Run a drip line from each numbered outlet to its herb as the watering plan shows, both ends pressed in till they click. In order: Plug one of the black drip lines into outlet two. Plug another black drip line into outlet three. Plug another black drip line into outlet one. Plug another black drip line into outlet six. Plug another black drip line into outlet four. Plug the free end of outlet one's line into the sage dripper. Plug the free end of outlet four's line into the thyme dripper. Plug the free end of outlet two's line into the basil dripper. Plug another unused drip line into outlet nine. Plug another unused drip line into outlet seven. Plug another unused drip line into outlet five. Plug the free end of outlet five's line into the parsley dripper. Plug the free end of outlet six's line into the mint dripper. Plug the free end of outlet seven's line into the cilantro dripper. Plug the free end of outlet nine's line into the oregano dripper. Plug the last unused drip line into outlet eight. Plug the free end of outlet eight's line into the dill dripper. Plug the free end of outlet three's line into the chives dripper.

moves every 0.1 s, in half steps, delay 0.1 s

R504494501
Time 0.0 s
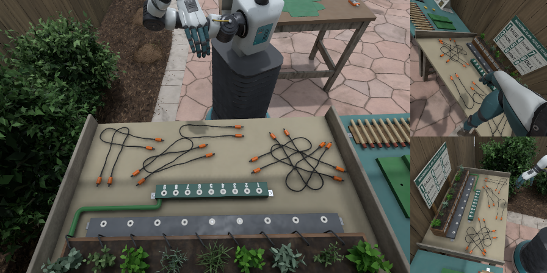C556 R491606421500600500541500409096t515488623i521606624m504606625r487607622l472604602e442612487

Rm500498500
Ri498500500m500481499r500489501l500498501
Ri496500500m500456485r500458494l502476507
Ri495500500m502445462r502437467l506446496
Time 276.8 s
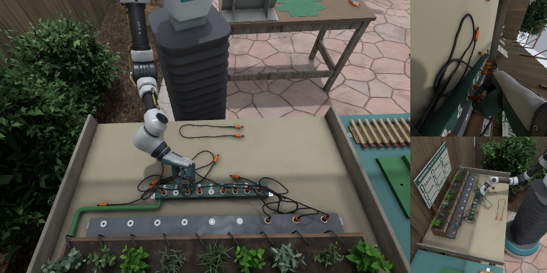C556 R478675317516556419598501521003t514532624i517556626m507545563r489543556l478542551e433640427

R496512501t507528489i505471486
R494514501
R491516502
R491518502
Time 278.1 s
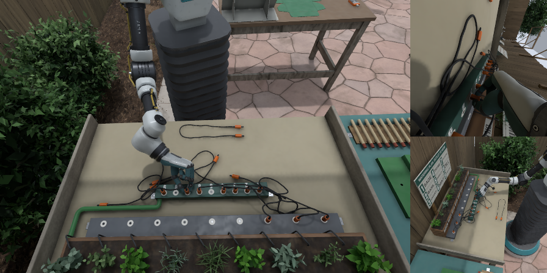C556 R477677317517556419598501521002t515535624i516558627m507545563r489543556l478542551e432639426

R502496502t500496500i500503500
R501488513t500489500i499510498m500500502r500499502l500499501
R499484526500500500500t500491500i499510497m500497504r500498504l501497503
R495476542t500496500i499507498m500499507r500499503l500499503
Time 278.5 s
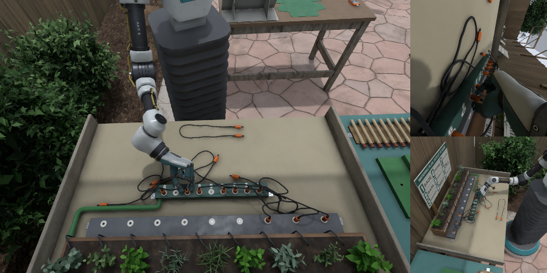C556 R476676318516557419598502521012t515528624i515565626m507544564r490542557l478541552e432640427

R491466551i500501500m500500504r501497504l501499505
R490444555m500501506r500499505l501499504
R491428553498498500500m500500502l501499504
R486426554496488501500i500498500m500500502r500501503
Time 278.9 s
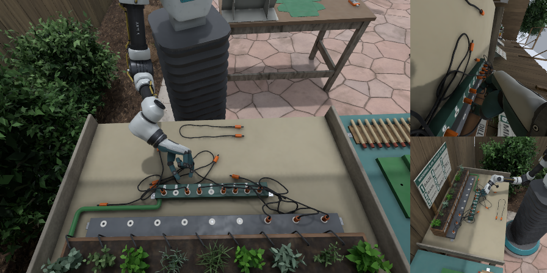C556 R475668328516557419598501521015t515526624i515569625m507543571r490539563l479539557e427643436

R480444557495476503500m499500502
R477476552497468505500r500500502l500500501
R479506542499468506500m500500502r500500501
R481518531499472504500m500501502
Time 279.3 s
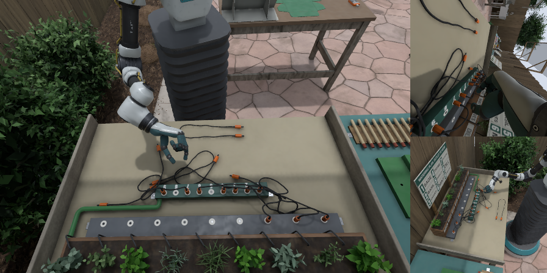C556 R471660338527555421593505536014t515526624i515568625m506543573r490540566l479539559e414641440

R485518521500478502500
R493508513500486502500
R499502506
hold
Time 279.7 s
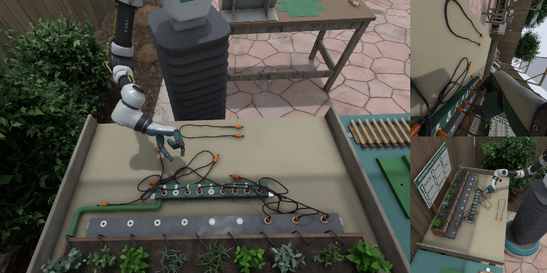C556 R468663342536555425588507548015t515526624i515568625m506544574r490540566l478539560e406638440

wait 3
R502498500
R502500500
hold
R502498500
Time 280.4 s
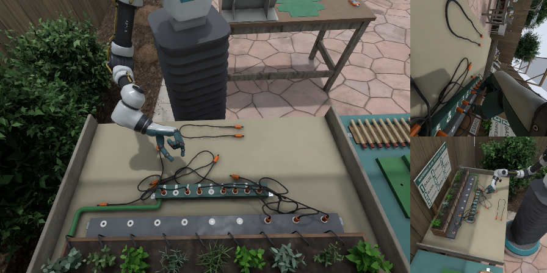C556 R468663342536556425588507548015t515526624i515568625m506544574r490540566l478539560e406638440

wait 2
B501501503
B504505514
B507511528
B511518542
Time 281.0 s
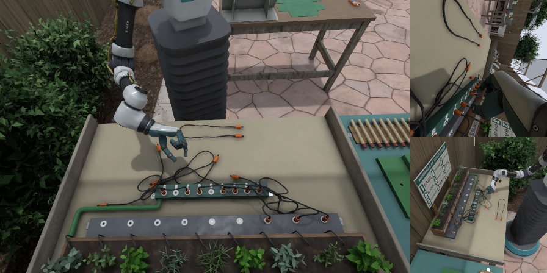C556 R473663342539555426586506550015t515526624i515568625m506544574r490540566l478539560e407638438

B514523555
B516526564
B518529570
B519530573
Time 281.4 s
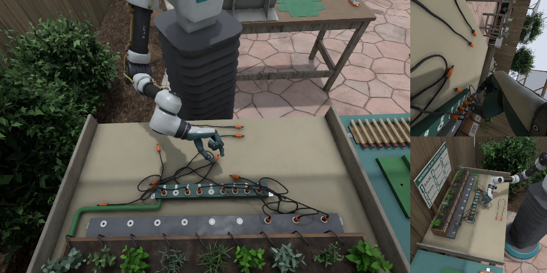C556 R509663341550556434577507564015t515526624i515568625m506544574r490540566l478539560e426639426

B518529572
B517528569
B515525563
B513521553
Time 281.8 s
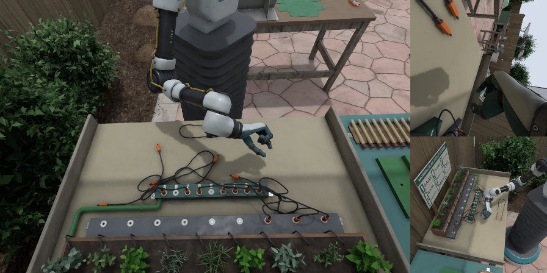C556 R553663348563556446562506579015t515526624i515568625m506544574r490540566l478539560e453638414

B510516539
B507510525
B503504511
hold
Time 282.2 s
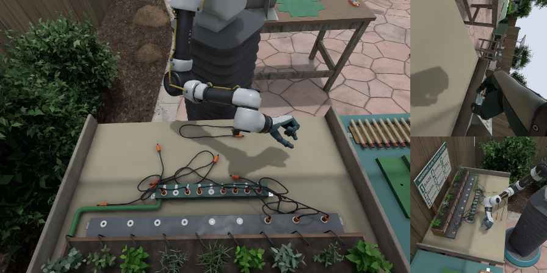C556 R573663355568556453553507585015t515526624i515568625m506544574r490540566l478539560e469638409

hold
hold
hold
hold
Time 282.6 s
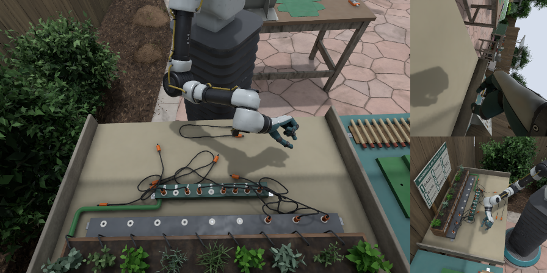C556 R572663355568556453553506585015t515526624i515568625m506544574r490540566l478539560e470638409

R504482501
R498466502
R481462514502494500500
R458474532502486502500
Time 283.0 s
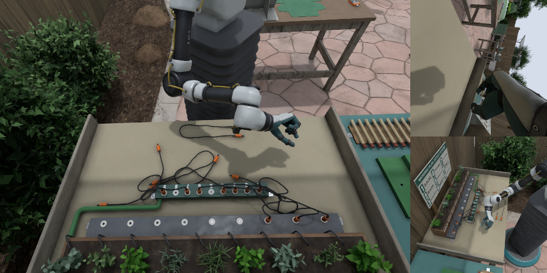C556 R572659355569556453553506585015t515526624i515568625m506544574r490540566l478539560e470637408

R433498553503476505500
R414518568503470505500
R402532575505468505500
R399538581507468508500
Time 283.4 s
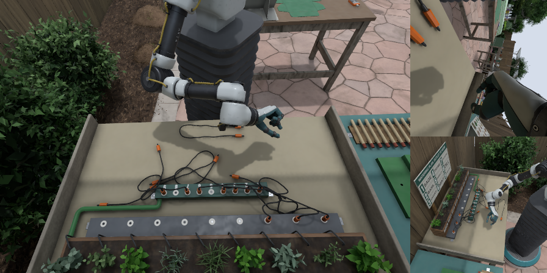C556 R558661366573559466538506592015t515526624i515568625m506544574r490540566l478539560e452628403

R397540582508468510500
R397540580508468510500
R407536574507470508500
R419536565507476508500
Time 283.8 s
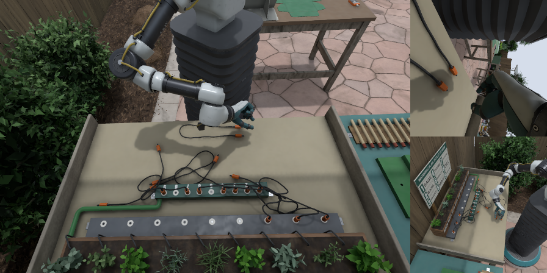C556 R537669382575564485517503598015t515526624i515568625m506544574r490540566l478539560e434608398

R441540547505484505500
R463542529503490503500
R485536513502494502500
R495526505
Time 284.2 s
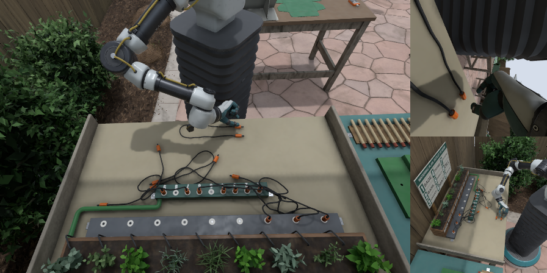C556 R526677391575566494507501600015t515526624i515568625m506544574r490540566l478539560e429602398

R502514500
hold
hold
hold
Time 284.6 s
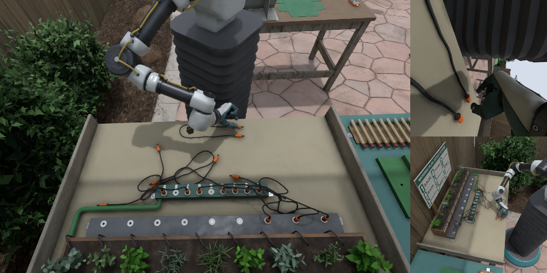C556 R525680391574567495506501600015t515526624i515568625m506544574r490540566l478539560e429607402

hold
hold
hold
R504498501
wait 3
R504506501
R504516499
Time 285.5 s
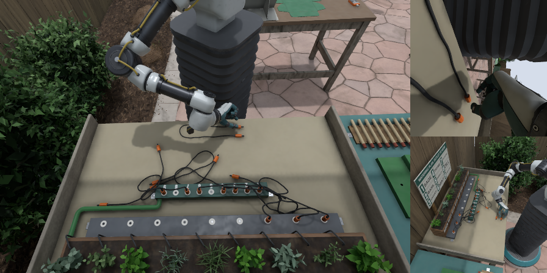C556 R526680391574567495506501600015t515526624i515568625m506544574r490540566l478539560e430608402

R507522497
R507524497500498500500t500504500i500495500
R504520499
R504514501i500495500
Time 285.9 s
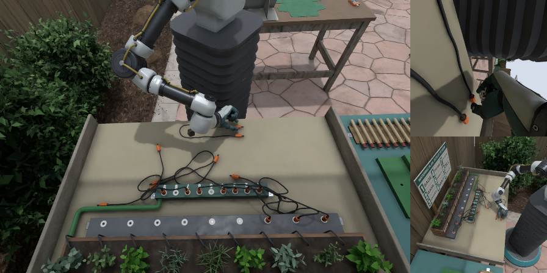C556 R526684391574567495506501600014t515527624i515567625m506544574r490540566l478539560e432614406

R504506501t501503500i501494500
Ri501495500
Rt500503501i501494500
Rt500503500i501493499
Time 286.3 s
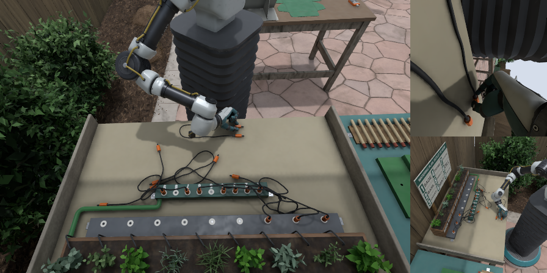C556 R526686391574567496505500600007t515531624i515562626m506544574r490540566l478539560e433617408

Rt500504500i501492499
Rt500501500i501495499
Rt500506499i501492498m500500499r500500499l500500499
Rt501510497i502489496m500500497r500500497l501500497
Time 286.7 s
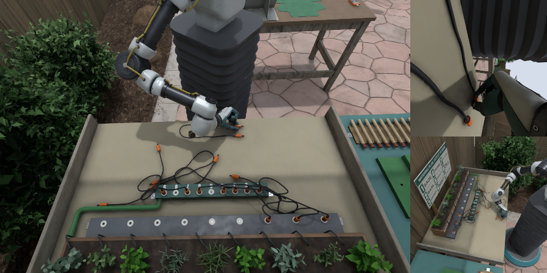C556 R527686391574567496505500600004t515532625i515559627m506544574r490540566l478539560e433617408

hold
R500492498t501513496i502485495m500500497r500500497l501501497
R500476498500500500500t501514495i503483493m500500497r500500497l501500497
R505460497502504502500t501512496i502485495m500500497
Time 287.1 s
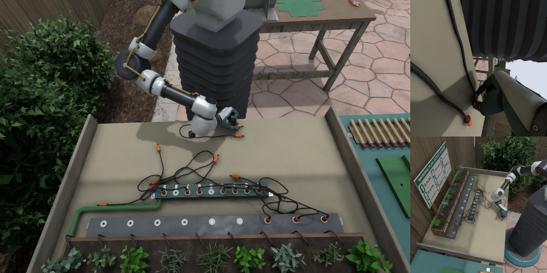C556 R526686391574567496505500600002t515534624i516559626m506544571r490540563l479539557e433616407

R513456495505514507500t501508498i502490497m500500497r500500497l500500498
R520464492507528514500t501507498i501493498m500500497r500501497l500500498
R527476487513540517500m500500497l500501498
R528482482515548517500m500500497
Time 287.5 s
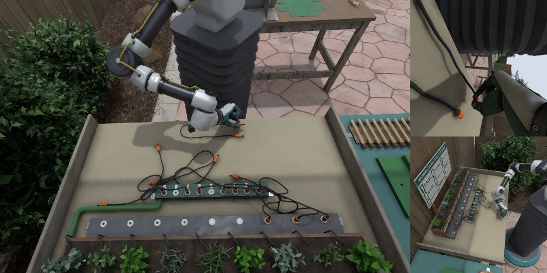C556 R528679389570571491515498599003t515533624i516558626m506544568r490540559l479540554e430608402

R527486479517552518500r499502499l500501499
R523486478517554516500t501509497i502491497m500500498l500501499
R519488477517554514500t501511497i502490496r500501499
R517488477518554510500t501512497i502488496m500500498r500501499l500501499
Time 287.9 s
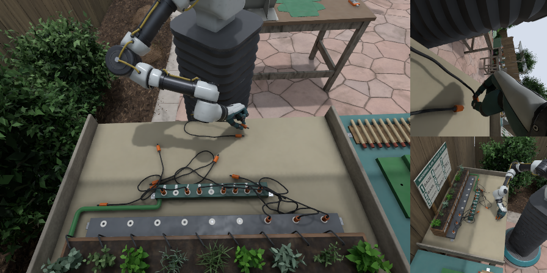C556 R532676384555580477548492587003t515533624i516558626m506544565r490542558l479541552e429608403

R516488475519554508500t502514496i502487495
R512488474519554506500t502515495i502486495r500501499
R508488473520554504500t502515495i502484494
R505488475520556502500m500501500
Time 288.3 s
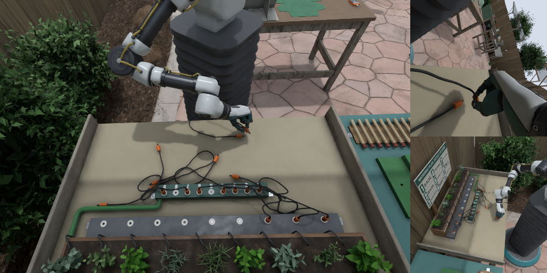C556 R534675379540587471577486562003t515533624i516558626m506544563r490543557l478542551e429612408

R503488474518556502500
R500488473518556500500
R498488471518556500500
R496488471519558498500
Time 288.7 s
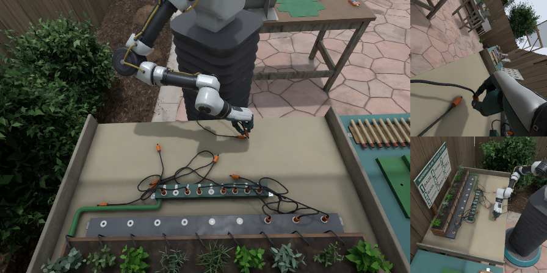C556 R534673373527591470594481527003t515533624i516558626m506545563r490543556l478542551e429617415

R494486470517558496500
R492486470516560493500
R490488471516560493500
R488488471516560491500
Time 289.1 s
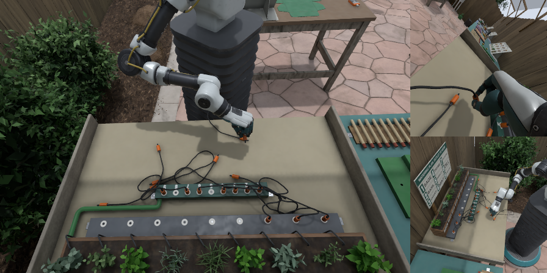C556 R532670367519595473596477485003t515533624i516558626m506545563r490543556l478542551e431622421

R484488470514560491500
R482488470512562490500
R482488472511562488500
R481488473509560486500
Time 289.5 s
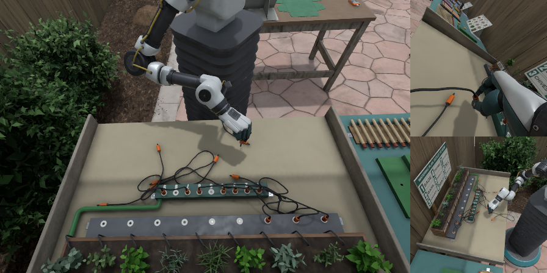C556 R528668361515596477580474445003t515533624i516558626m506545563r490543556l478542551e434626427

R479488473508558483500
R477488475508558483500
R475490474506560483500
R475490474506560481500
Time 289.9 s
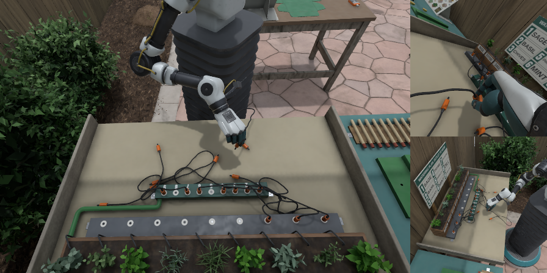C556 R524666356516596477548471417003t515533624i516558626m506545563r490543556l478542551e437630431

R474490476504560480500
R472490476503558478500
R470490477501558478500
R470490477499558477500
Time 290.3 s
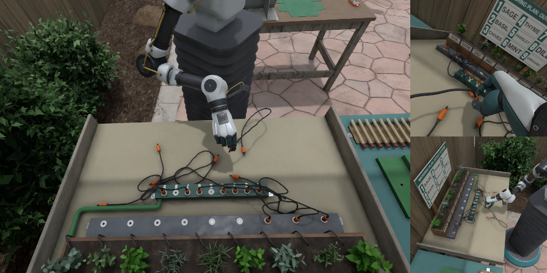C556 R518664351520594473507471405003t515533624i516558626m506545563r490543556l478542551e442634434

R472490478499558477500
R472492478499558477500
R472494478497558477500
R472494480495556476500
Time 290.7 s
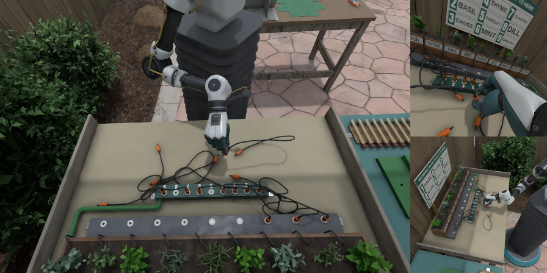C556 R512662346522590464464473411003t515533624i516558626m506545563r490543556l478542551e447637434

R472496480494556478500t502513496i502487496
R474494480494556478500t502514495i502486495
R474496478492558478500t502513496i502487495
R476498479490556478500t502511497i502488496
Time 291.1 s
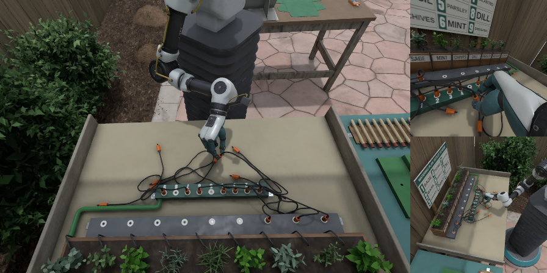C556 R505661341520585452429479433003t515534624i516558626m506545563r490543556l478542551e454640432

R476498477490558478500t502513496i502487495
R478500477490556478500t502512496i502488496
R479502475490556479500t502510497i502490497
R480510467490554481500t501509498i501492498
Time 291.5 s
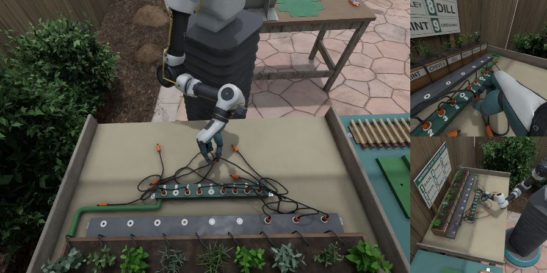C556 R500661336512579440406490467003t515533624i516558626m506545563r490543556l478542551e462642427

R485518454491548484500t501507498i501493498
R493524445494532489500m500499501
R503528439t501509498i501491497
R507528446t502510497i502489496
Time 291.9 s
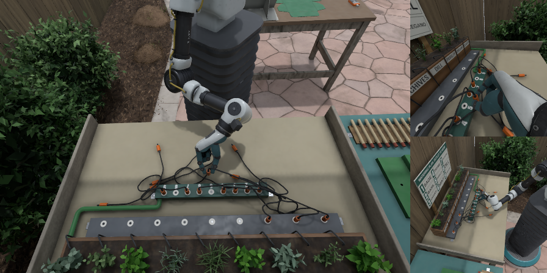C556 R496665327501575433400500499004t515533624i516558626m506545563r490543556l478542551e470642418

R506522460t502512496i502488496m500500499
R505510478t502514495i502487495
R501502494t501515495i503484494
Rt500510497i502489496
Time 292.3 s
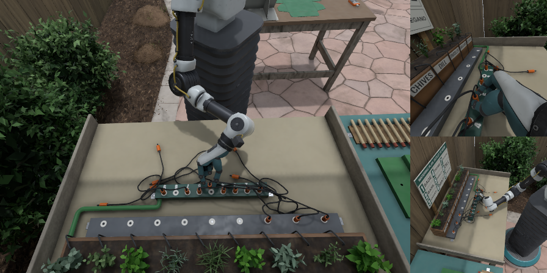C556 R497670318500575433400500500003t516533624i516558626m507545563r490543556l478542551e475641413

Rt500507499i501492498
R502496500m500500501
Rt501507498r500500501l500500501
hold
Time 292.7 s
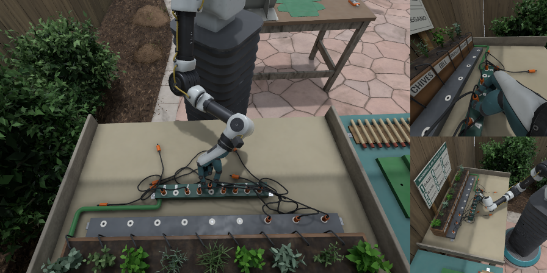C556 R497670318500575433400500500003t515533625i516558626m507545563r490543556l478542551e475641413

R502498500498500502500
R504502501496500501500
R506506499494500501500
R507508497492500500500
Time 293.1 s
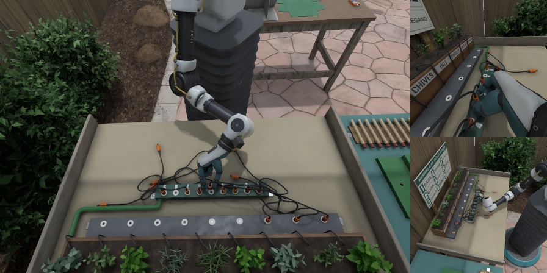C556 R497670317500574432400500500004t515533624i516558626m507545564r490543557l478542552e475641413

R505508497492500500500
R502508498
R502506500
R502504502
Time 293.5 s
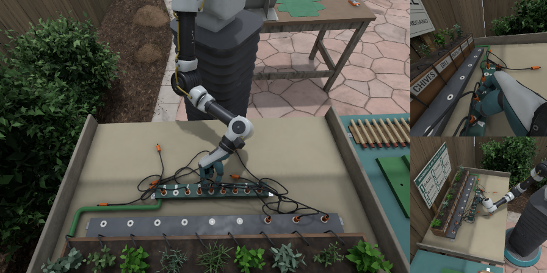C556 R498673316500570429400500500004t515532624i516558626m507545564r490543557l478542552e477641414

R500504502
R500502502
R502502502
R502502500
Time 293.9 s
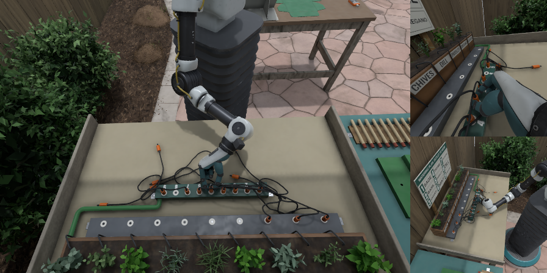C556 R498674316500570429400500500003t515533624i516558626m507545564r490543557l478542552e477642414

R502502500t500509498i501490497m500500501
R500504500t500510497i502489496
Rt500512497i502487496m500500499r500500499l501500499
R502506502500500500500t501513496i503486495
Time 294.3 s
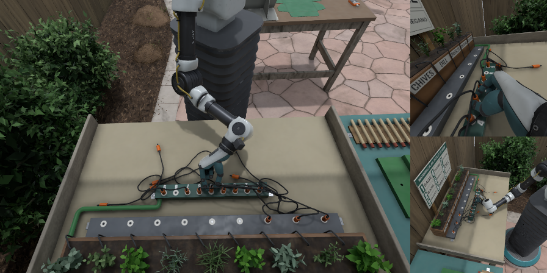C556 R498674316500570429400500500003t515533624i516557626m507545564r490543557l478542552e477642414

R502508500t501515496i503485495
R502510500t501517495i503484494
R500510500
R500508502r499500499
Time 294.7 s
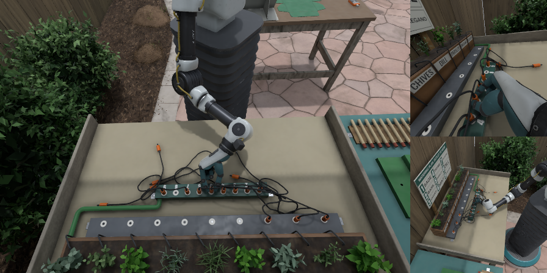C556 R498675316500570428400500500003t516533624i518557626m507545563r490543557l479542551e477642415

R500510502
hold
hold
hold
